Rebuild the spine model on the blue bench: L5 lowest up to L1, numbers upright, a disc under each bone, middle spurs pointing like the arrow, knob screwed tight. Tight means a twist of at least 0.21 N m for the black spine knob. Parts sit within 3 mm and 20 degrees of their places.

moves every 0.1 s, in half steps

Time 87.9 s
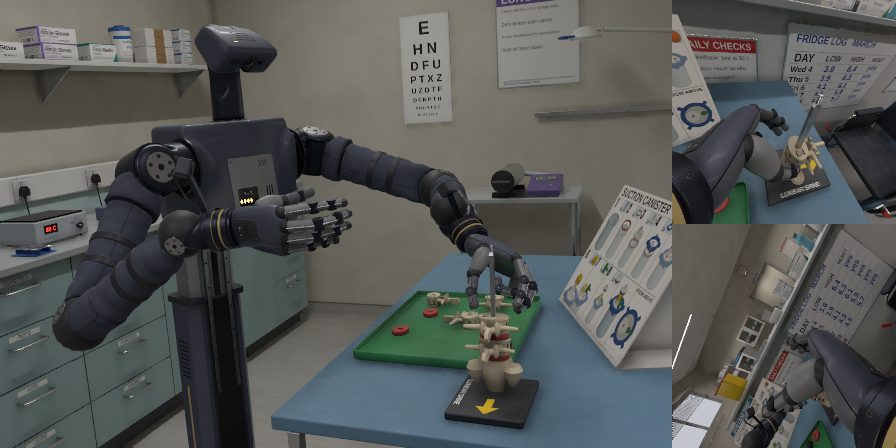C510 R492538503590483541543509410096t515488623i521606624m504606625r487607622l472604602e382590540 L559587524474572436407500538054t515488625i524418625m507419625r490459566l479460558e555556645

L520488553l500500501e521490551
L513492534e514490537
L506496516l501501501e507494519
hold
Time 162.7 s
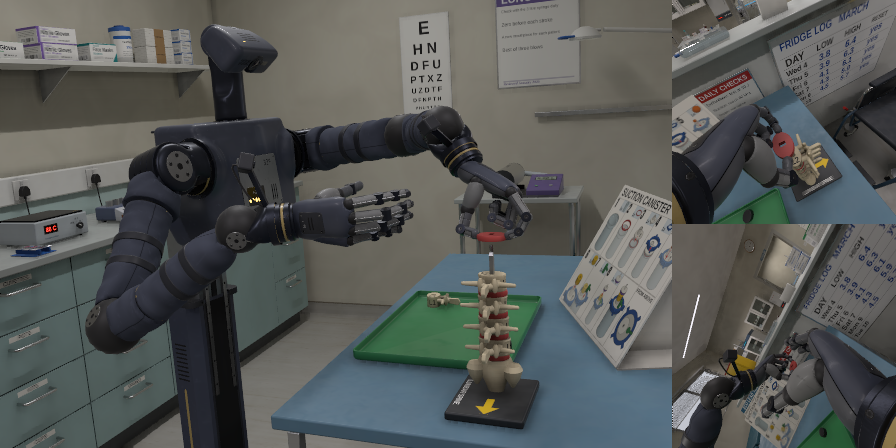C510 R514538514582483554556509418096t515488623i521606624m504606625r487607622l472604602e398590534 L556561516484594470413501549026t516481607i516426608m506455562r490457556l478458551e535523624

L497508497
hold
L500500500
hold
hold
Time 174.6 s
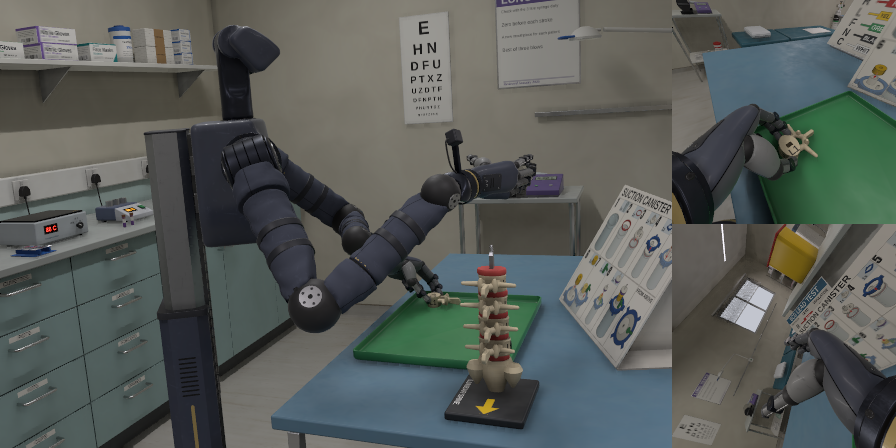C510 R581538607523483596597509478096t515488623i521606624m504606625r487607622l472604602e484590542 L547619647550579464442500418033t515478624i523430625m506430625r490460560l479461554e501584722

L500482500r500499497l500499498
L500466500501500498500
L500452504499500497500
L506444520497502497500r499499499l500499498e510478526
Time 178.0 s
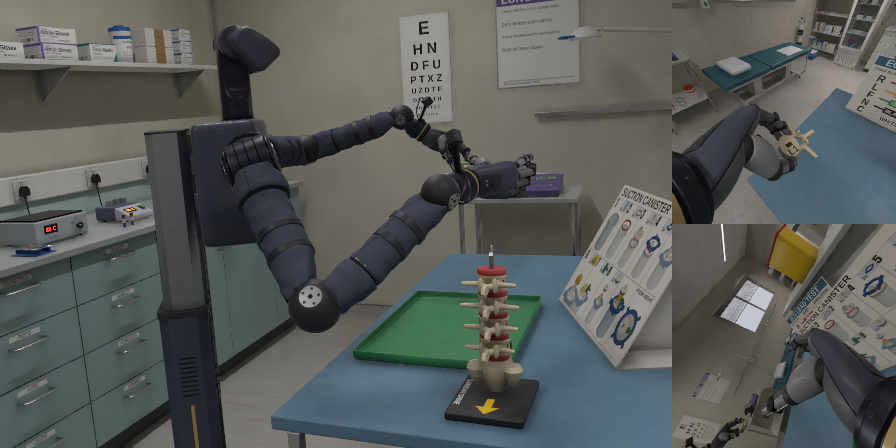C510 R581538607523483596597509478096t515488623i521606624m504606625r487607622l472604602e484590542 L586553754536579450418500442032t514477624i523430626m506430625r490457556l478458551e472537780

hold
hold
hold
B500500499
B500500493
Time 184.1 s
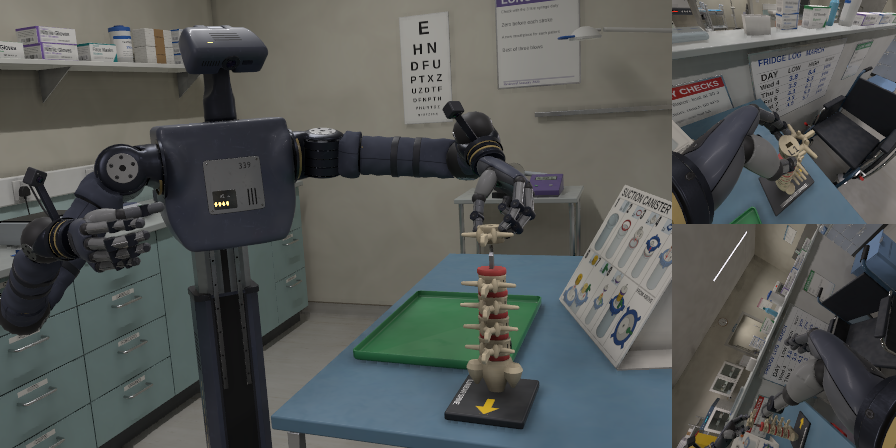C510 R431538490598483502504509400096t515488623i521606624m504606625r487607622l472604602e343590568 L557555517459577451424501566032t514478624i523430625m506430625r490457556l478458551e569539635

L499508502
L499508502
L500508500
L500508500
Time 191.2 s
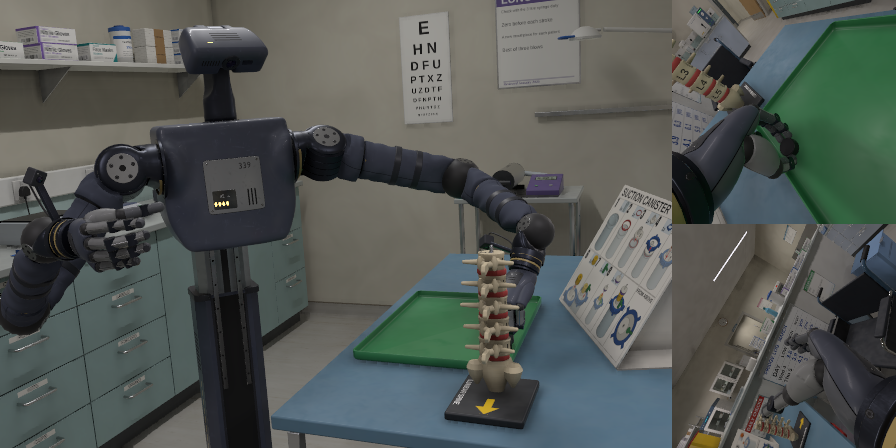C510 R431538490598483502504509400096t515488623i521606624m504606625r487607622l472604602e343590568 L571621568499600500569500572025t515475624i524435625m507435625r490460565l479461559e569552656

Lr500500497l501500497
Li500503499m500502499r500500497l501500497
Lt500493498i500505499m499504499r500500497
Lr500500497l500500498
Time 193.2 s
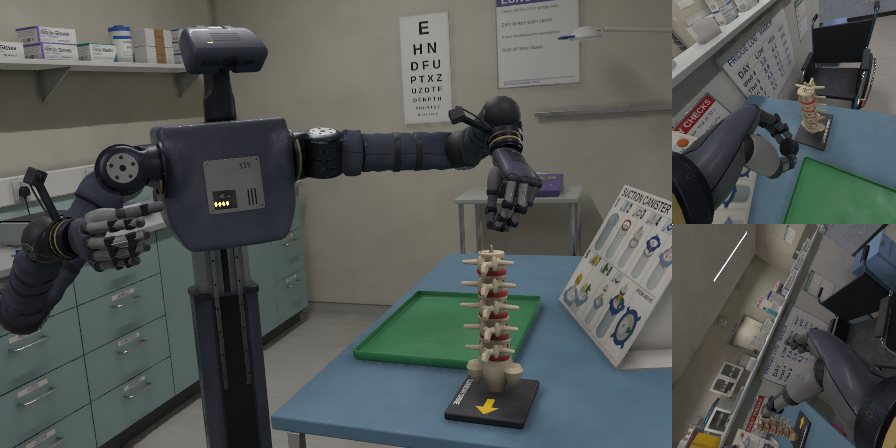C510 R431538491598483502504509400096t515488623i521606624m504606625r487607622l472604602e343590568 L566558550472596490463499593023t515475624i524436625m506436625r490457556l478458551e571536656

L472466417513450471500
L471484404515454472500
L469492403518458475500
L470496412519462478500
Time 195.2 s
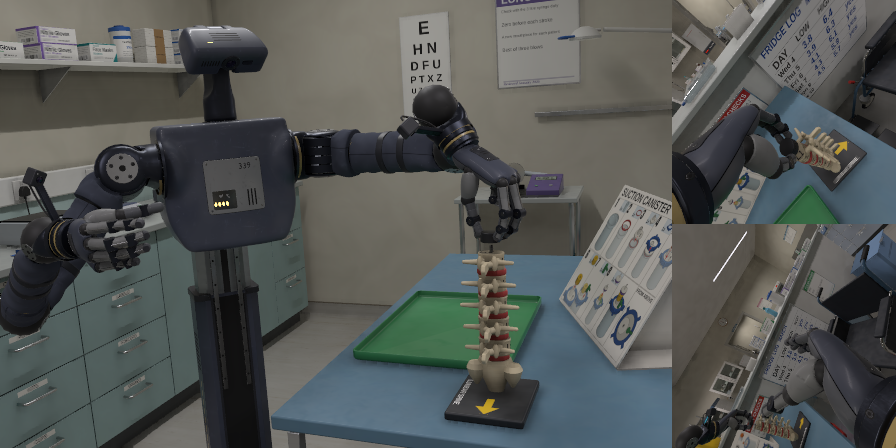C510 R431538490598483502504509400096t515488623i521606624m504606625r487607622l472604602e343590568 L556557516500600500426500568023t515474624i524436625m506436625r490457556l478458551e559532608

hold
hold
hold
L499502502
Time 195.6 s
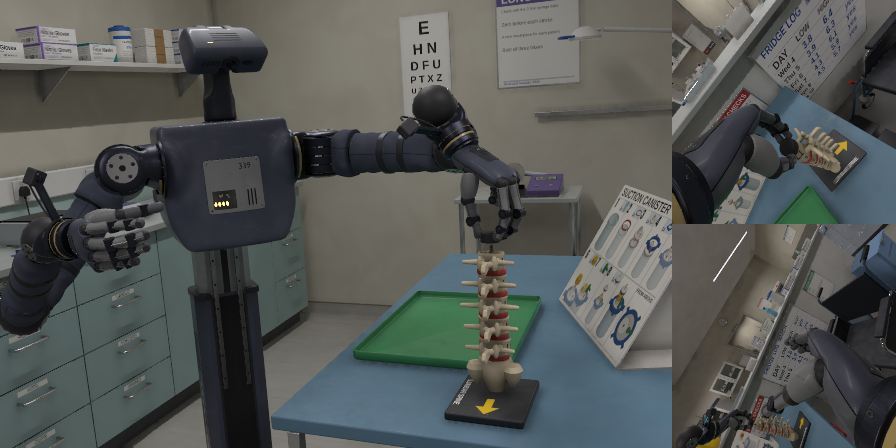C510 R431538490598483502504509400096t515488623i521606624m504606625r487607622l472604602e343590568 L556557516500600500426500568023t515474624i524436625m506436625r490457556l478458551e559532608

L499508502
L499510502
L499508502
L500508500
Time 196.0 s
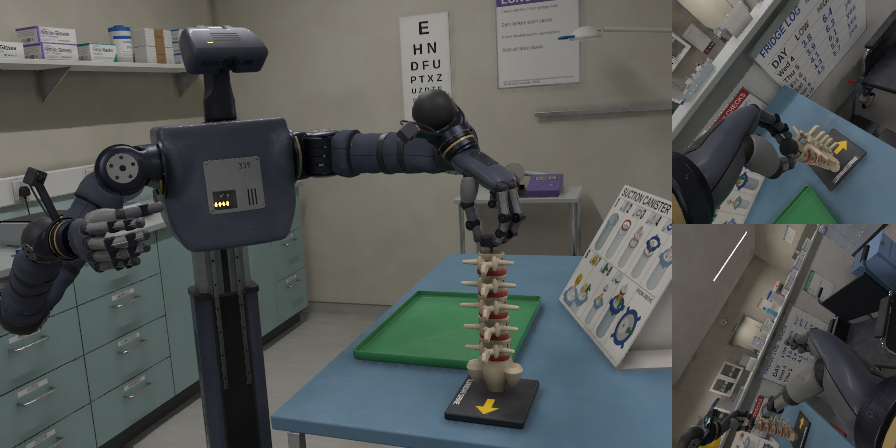C510 R431538490598483502504509400096t515488623i521606624m504606625r487607622l472604602e343590568 L556558516500600500426500568023t515474624i524436625m506436625r490457556l478458551e559532608

L500508500
L500508500
L500510500
hold
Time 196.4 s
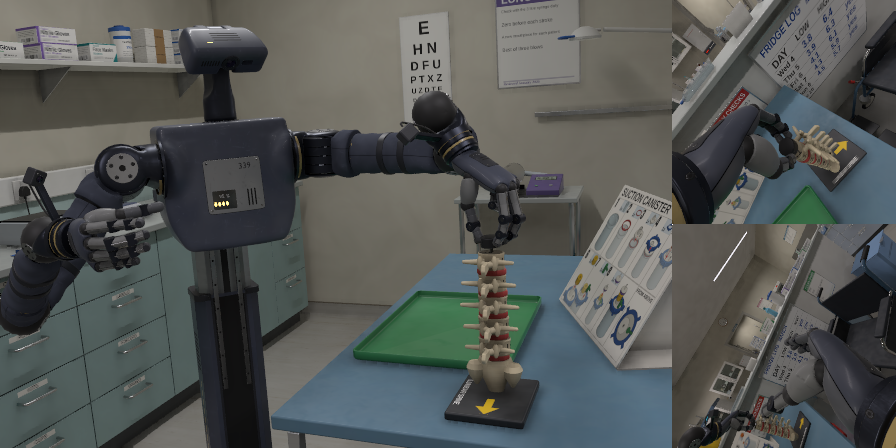C510 R431538490598483502504509400096t515488623i521606624m504606625r487607622l472604602e343590568 L556559516500600500426500567023t515474624i524436625m506435625r490457556l478458551e559533608

L500500500
hold
hold
hold
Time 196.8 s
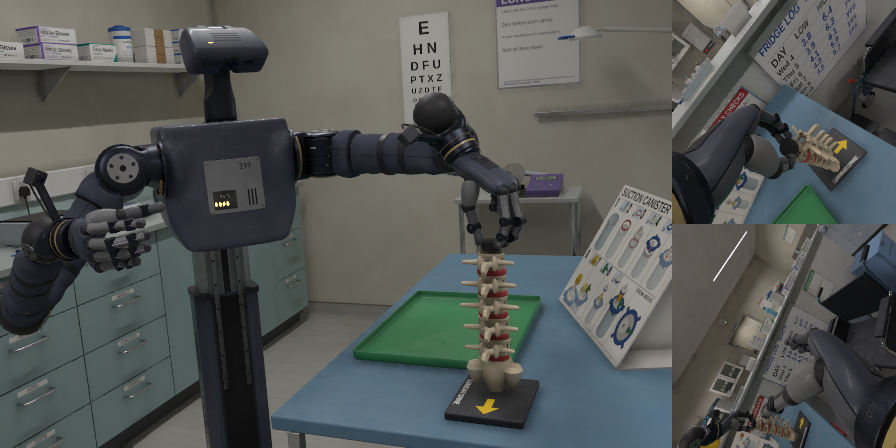C510 R431538490598483502504509400096t515488623i521606624m504606625r487607622l472604602e343590568 L556560516500600500426500568023t514474624i524436625m506435626r490457556l478458551e559533608

hold
hold
L498500499502546501500
L500500500502592501500
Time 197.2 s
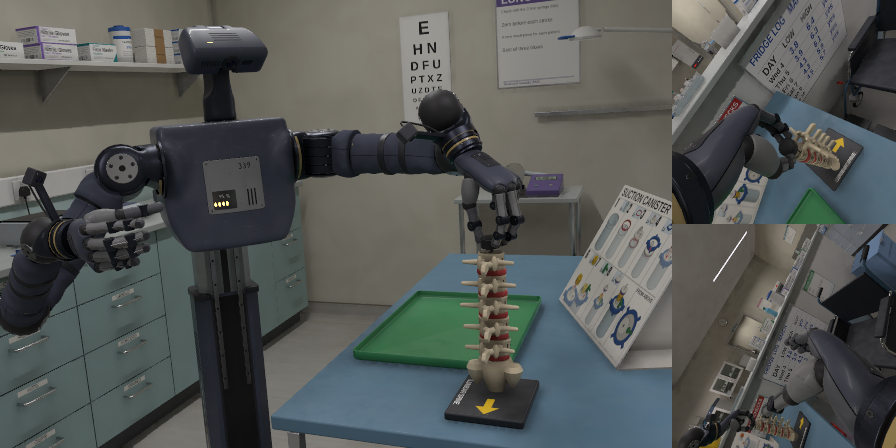C510 R430538490598483502504509400096t515488623i521606624m504606625r487607622l472604602e343590568 L556559516500600501443499582023t514474624i524436625m506435625r490457556l478458551e560533610

L501500503500608500500
L501500503498604499500
L499500502499602502500
L500500500501602503500
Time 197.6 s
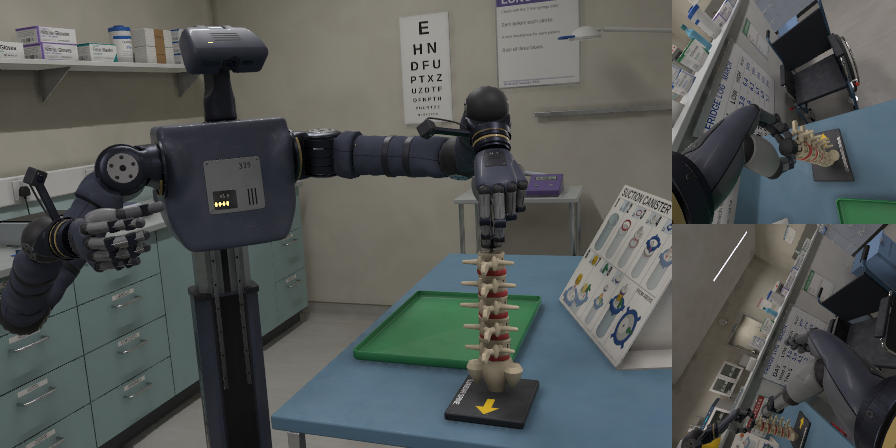C510 R431538490598483502504509400096t515488623i521606624m504606625r487607622l472604602e343590568 L556559516500600501517499599023t514474624i524436625m506435625r490457556l478458551e563536615

L500502500499604502500
L500502500499604502500
L499500502500584500500t501495499i499504499m500503499
L497500501500544500500t500499500i500501500m500501500
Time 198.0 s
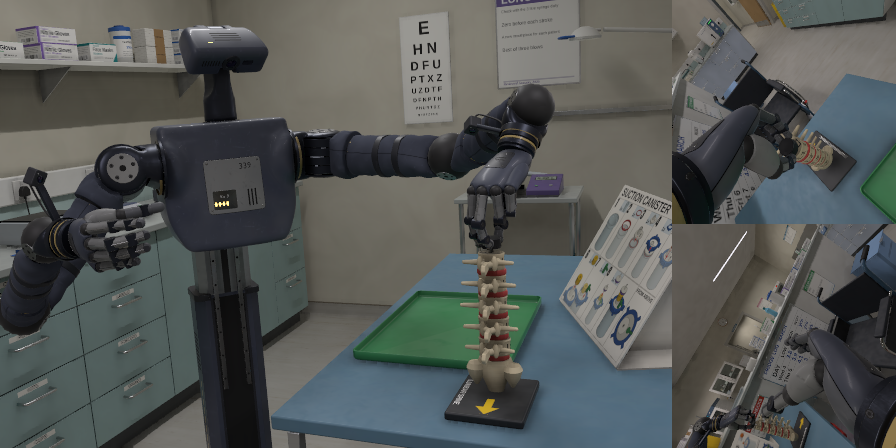C510 R431538490598483502503509400096t515488623i521606624m504606625r487607622l472604602e343590568 L556559516500600501573500568024t515474624i524436625m506435625r490457556l478458551e555534602

Lt500501500i500499500m500499500
L502498501498502499500t500502500i500497500m500497500
Lt500503500i500496500m500496500
Lt500503500i500496500m500496500
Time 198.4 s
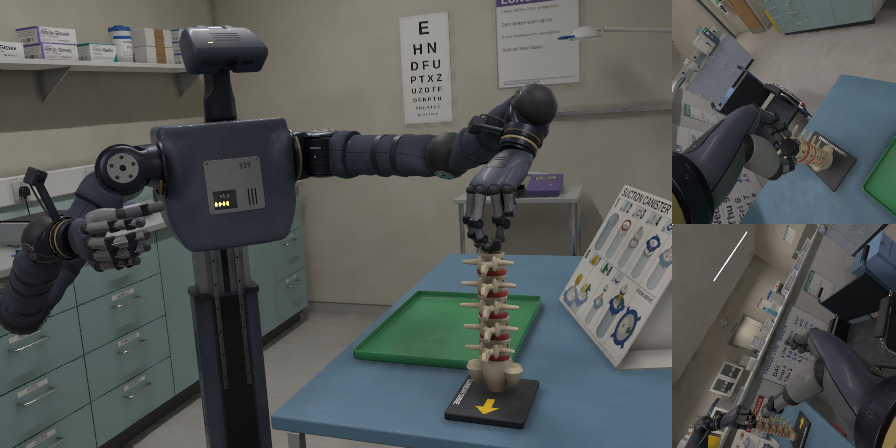C510 R431538490598483502504509400096t515488623i521606624m504606625r487607622l472604602e343590568 L556559516500600500575500566030t514477624i524432625m506432626r490457556l478458551e554533601

L500500500t500501500i500496500m500496500r500501502l500501501
Li500497500r500500504l501503503
Lr500501504l500501504
Li500499500r500503504l500501503
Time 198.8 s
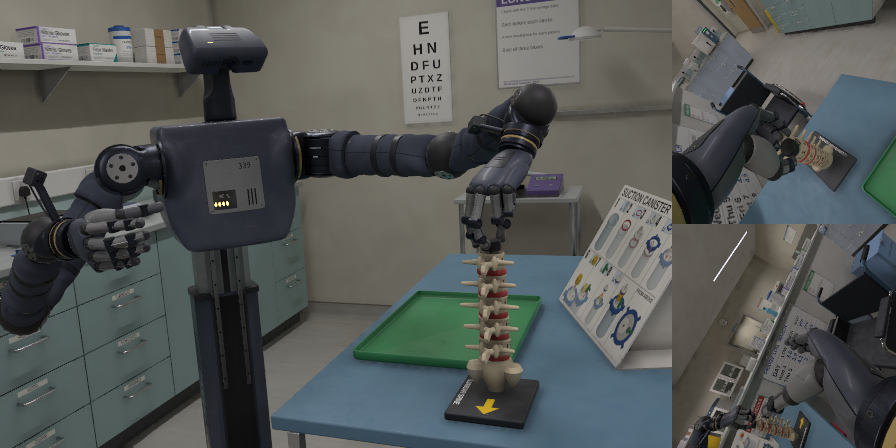C510 R431538490598483502504509400096t515488623i521606624m504606625r487607622l472604602e343590568 L556559516500600500575500566034t514478624i524429625m506429626r490458560l478460554e554533601

Lr500503504l500499504
Lr500501504l501501504
Lr500499503l501501504
L500500500501482498500r500500502e515498520
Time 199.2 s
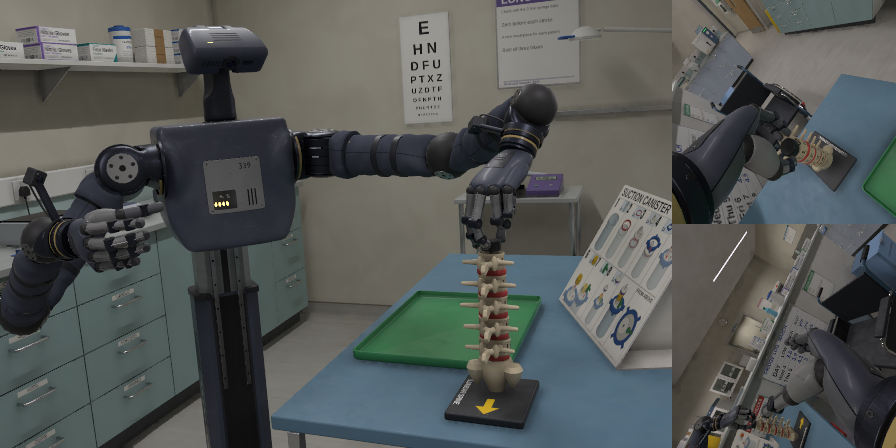C510 R431538490598483502504509400096t515488623i521606624m504606625r487607622l472604602e343590568 L556559516500600500574500567034t514478624i524429625m506428626r490459564l479461559e554534601

L500500500501444498500r500500502
L501500503500414500500t501501501
L501500503499404502500
L499500502498400499500
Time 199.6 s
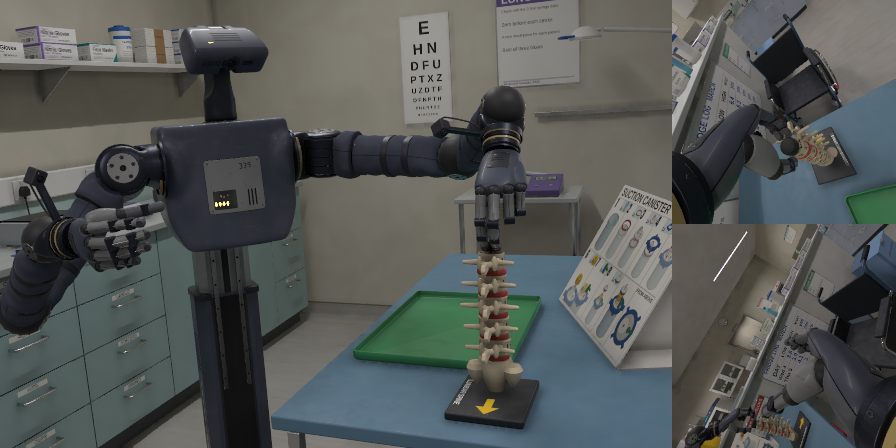C510 R431538490598483502504509400096t515488623i521606624m504606625r487607622l472604602e343590568 L556559517500600501521499598035t515479625i524429625m506428626r490460566l479461559e562536613

L498500499498400499500
L497500497497400501500
L499502497499398502500
L498502499500398500500
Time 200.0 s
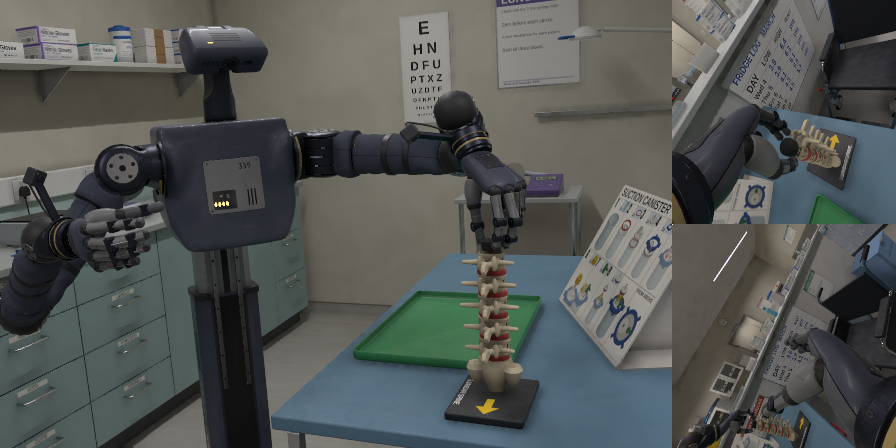C510 R431538490598483502504509400096t515488623i521606624m504606625r487607622l472604602e343590568 L556560516500600500449499586035t515479625i524429625m506428626r490460566l479461559e562534614

L500502500501398498500e471482447
L500500500501398498500t500493500i500505500m500505500
L500500500500398500500
L498502499502414501500t500493500i500505500m500505500
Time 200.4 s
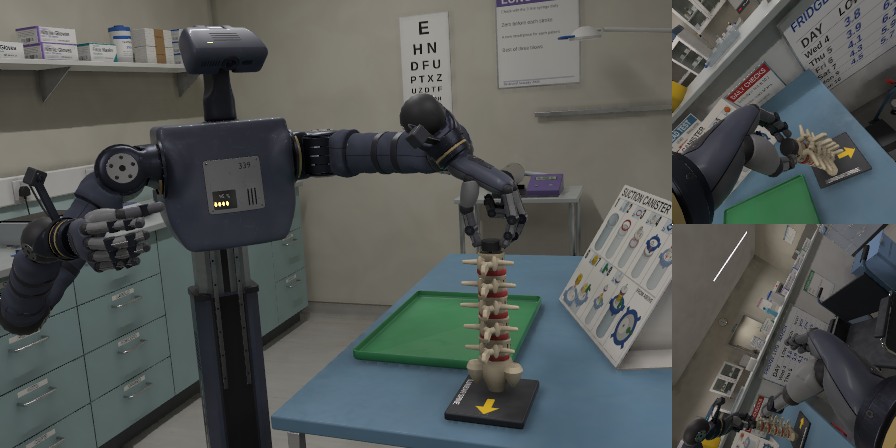C510 R431538490598483502504509400096t515488623i521606624m504606625r487607622l472604602e343590568 L556560516500600500407500538028t515475625i524432625m506432626r490460566l479461559e555532602

L498502499503452499500t500497499i499500500m500501500
L500502500503484499500t501494498i499501499m500502499r500500499
Lt501490497i499503499m500504498r500500497l500500498
L501500503502514501500t502488497i500505499m500506498l501500497
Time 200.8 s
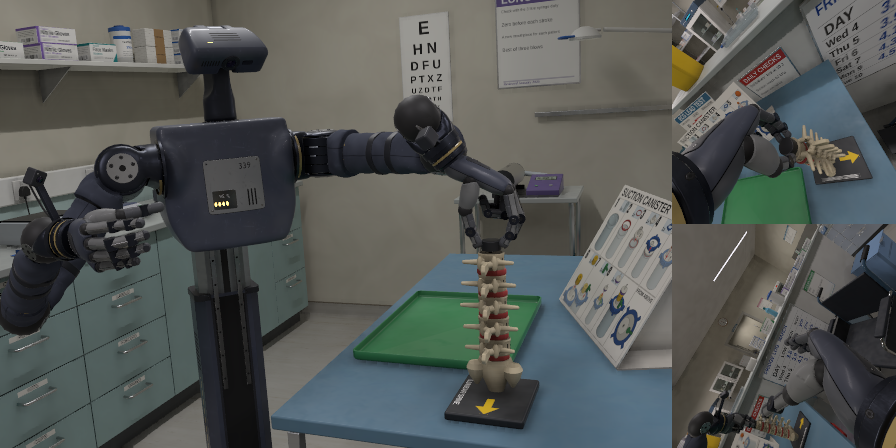C510 R431538490598483502504509400096t515488623i521606624m504606625r487607622l472604602e343590568 L556560516501600501402500518024t515473624i523434625m506433625r490460564l479461558e551531597

L502500501502552501500m500505498r500500497e533500539
L502500501499584502500r500500497l501499497
L502500501499598502500t500489497r500500497
L502500501499600502500r500500497l500500498
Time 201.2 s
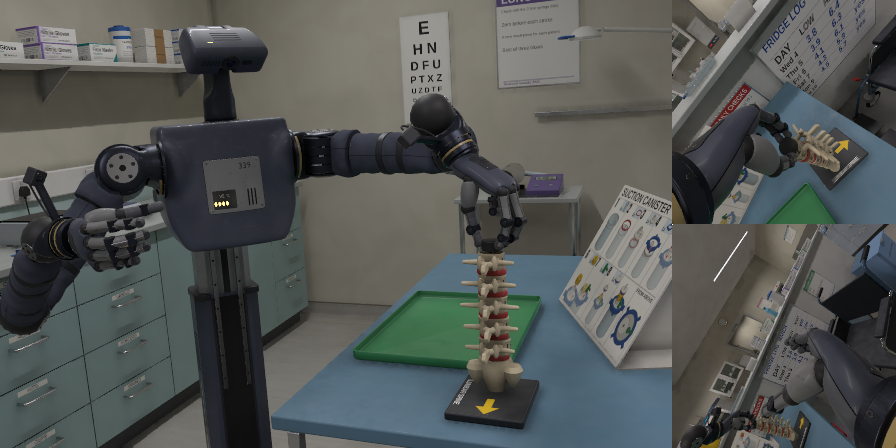C510 R431538490598483502504509400096t515488623i521606624m504606625r487607622l472604602e343590568 L556560517500600501423499564023t516473624i524434625m506434625r490460561l479460555e559533607

L501500498499600502500r500500497l500500498e531506553
L501500498500598500500
L501498498499598502500r500499498l500499498
L503500499499600502500
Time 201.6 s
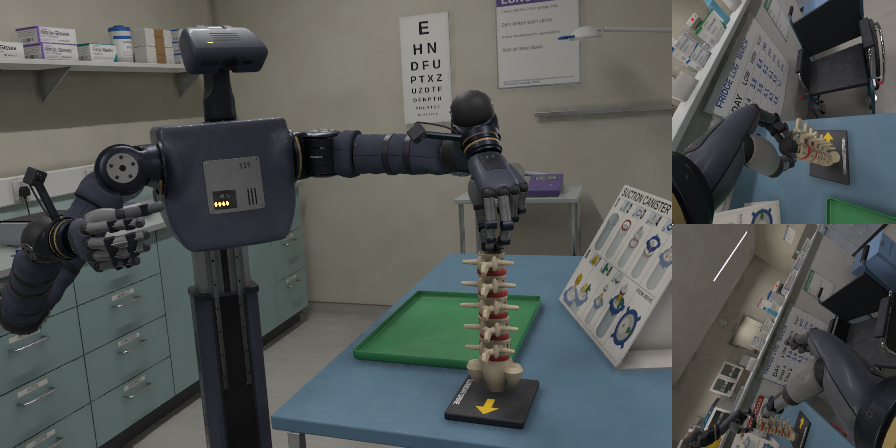C510 R431538490598483502504509400096t515488623i521606624m504606625r487607622l472604602e343590568 L556560517501600502485498599023t516473624i524435625m506434625r490460558l479460553e563534616

L501500498499600502500
L501500498499598502500t498489497r499499499l500499499
L501500498499600502500
L499500497499586502500t499493498i499502499m500502499r500499499
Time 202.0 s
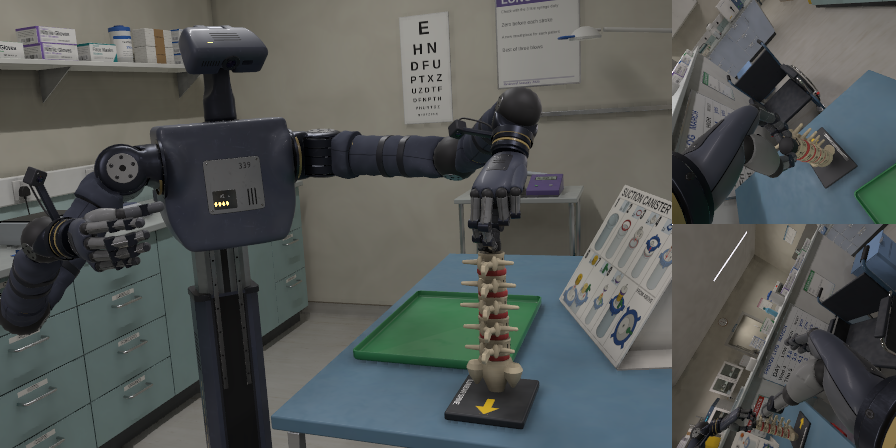C510 R431538490598483502504509400096t515488623i521606624m504606625r487607622l472604602e343590568 L556560517501600501561499579023t516472624i524434625m506434625r490458557l478459552e559535608

L499500497499548502500t500499500i500501500m500501500r501500500l500501500
Lt500501500i500499500m500499500r501501501l500501501
Lt500502500i500497500m500497500r500501501
Lt499503500i500496500m500496500
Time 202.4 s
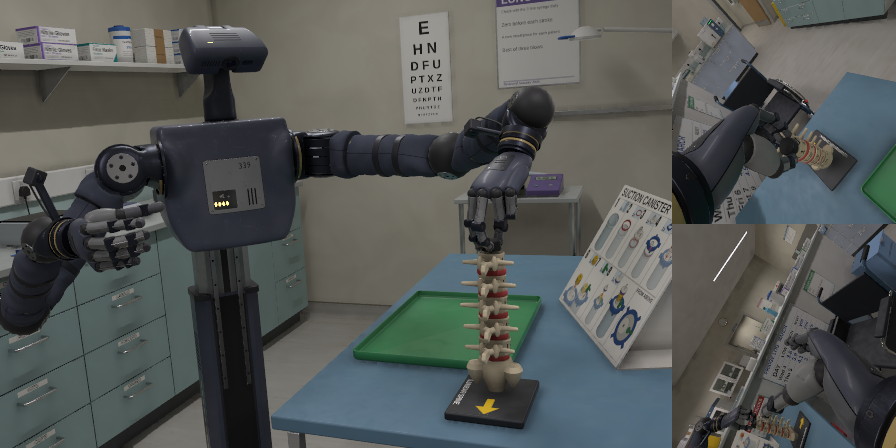C510 R431538490598483502504509400096t515488623i521606624m504606625r487607622l472604602e343590568 L556560516500600500571500571028t517475624i524432625m506432624r491459558l478460552e556534603

Lm500496500
Li500498500r500500501
Lt499502500i500498500r500501504l500500502
Ll501502503
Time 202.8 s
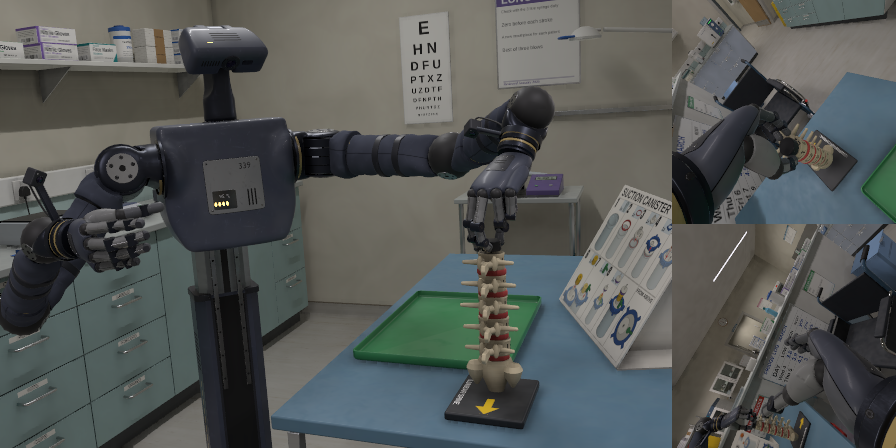C510 R431538490598483502504509400096t515488623i521606624m504606625r487607622l472604602e343590568 L556560516500600500571500571033t516477624i524429625m506429625r491460560l478460554e556534603

Lm500499500r500501503l501501505
Lm500499501r500500502
Lr500500502
Lr500500502l500500502
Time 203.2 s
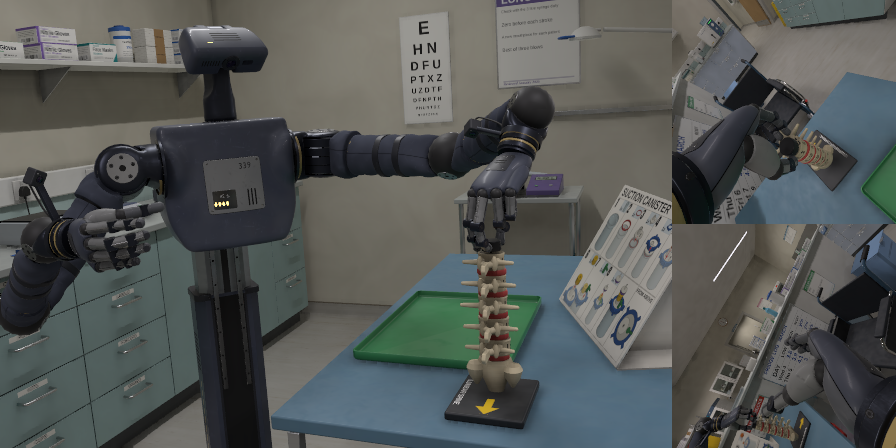C510 R431538490598483502504509400096t515488623i521606624m504606625r487607622l472604602e343590568 L556560516500600500571500571035t515478624i524428625m506428626r491460563l479461558e556534603

L500500500500486500500r500500502
L500500500500448500500
L501498503500416500500r500500502l500500501e540510566
L500498504500404500500
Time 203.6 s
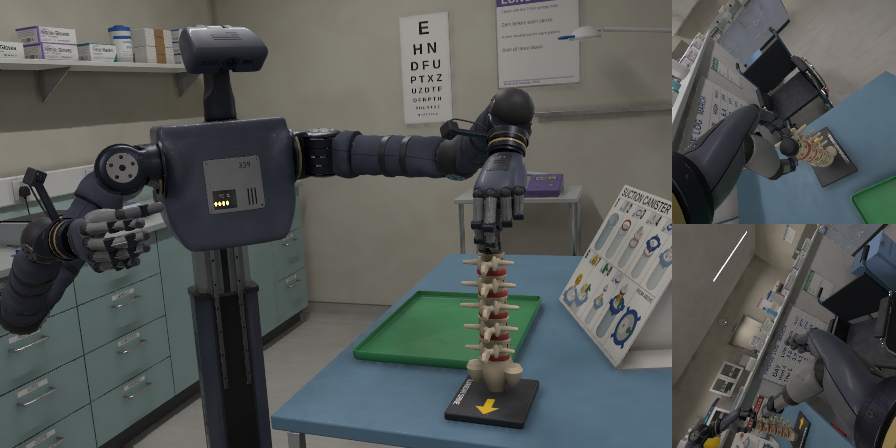C510 R431538490598483502504509400096t515488623i521606624m504606625r487607622l472604602e343589568 L556560516500600501535499594035t515478624i524428625m506428626r491460565l479461559e560536611

L499498502500402500500
L498500499498402499500
L497498497498402499500
L498498499499400502500
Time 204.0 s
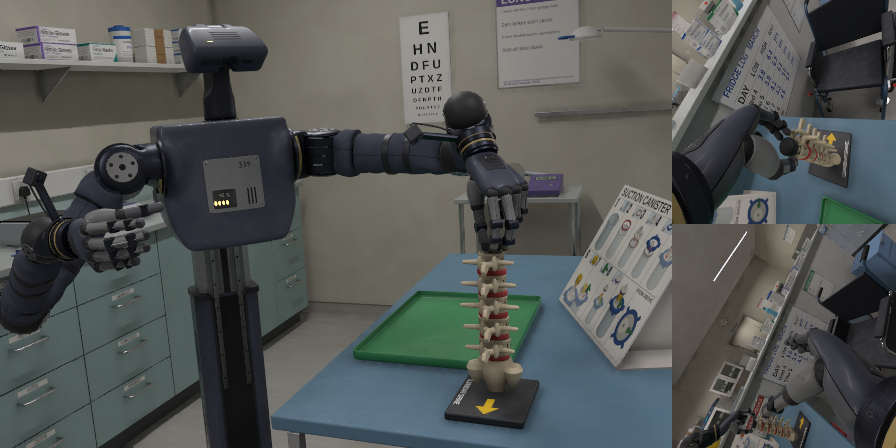C510 R431538490598483502504509400096t515488623i521606624m504606625r487607622l472604602e343589568 L556560516500600501464499593035t515478624i524428625m506428626r491460566l479461560e563534616

L500500500499400502500e482480461
L500500500500402500500
L498498499501402498500t500495500i500504500m500506500
L498500499503400499500
